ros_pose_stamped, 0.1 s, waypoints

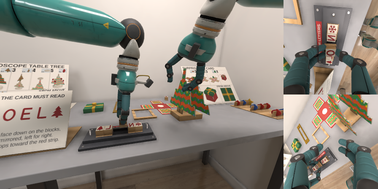R 489 -217 178, 56 3 -83, -57 -71 -41, 40, tips 0 -29 145, 12 28 146, -12 28 146. L 481 -22 72, 8 12 -99, -100 -2 -8, 22, tips 0 19 145, 12 -19 147, -12 -20 146. Base. Camera 190 -20 205, 96 -21 -21, -21 -98 0
right_pose: {position: {x: 0.4890, y: -0.2171, z: 0.1780}, orientation: {x: -0.887, y: 0.358, z: -0.263, w: 0.125}}
right_gripper: {position: 0.0397}
right_thumb: {thumb_x: 0.0000, thumb_y: -0.0287, thumb_z: 0.1451}
right_index: {index_x: 0.0115, index_y: 0.0281, index_z: 0.1465}
right_middle: {middle_x: -0.0115, middle_y: 0.0280, middle_z: 0.1464}
left_pose: {position: {x: 0.4807, y: -0.0216, z: 0.0719}, orientation: {x: -0.715, y: 0.695, z: 0.015, w: 0.071}}
left_gripper: {position: 0.0217}
left_thumb: {thumb_x: 0.0000, thumb_y: 0.0190, thumb_z: 0.1453}
left_index: {index_x: 0.0115, index_y: -0.0194, index_z: 0.1467}
left_middle: {middle_x: -0.0115, middle_y: -0.0202, middle_z: 0.1461}
base: {forward: 0.0000, left: 0.0000, turn_left: 0.000}

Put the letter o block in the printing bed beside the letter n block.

right_pose: {position: {x: 0.4894, y: -0.2170, z: 0.1780}, orientation: {x: -0.886, y: 0.362, z: -0.262, w: 0.126}}
right_thumb: {thumb_x: 0.0000, thumb_y: -0.0289, thumb_z: 0.1451}
right_index: {index_x: 0.0115, index_y: 0.0282, index_z: 0.1464}
right_middle: {middle_x: -0.0115, middle_y: 0.0281, middle_z: 0.1464}
left_pose: {position: {x: 0.4804, y: -0.0219, z: 0.0583}, orientation: {x: -0.716, y: 0.694, z: 0.011, w: 0.070}}
left_gripper: {position: 0.0072}
left_thumb: {thumb_x: 0.0000, thumb_y: 0.0109, thumb_z: 0.1423}
left_index: {index_x: 0.0115, index_y: -0.0114, index_z: 0.1445}
left_middle: {middle_x: -0.0115, middle_y: -0.0141, middle_z: 0.1441}
base: {forward: -0.0001, left: -0.0004, turn_left: 0.000}
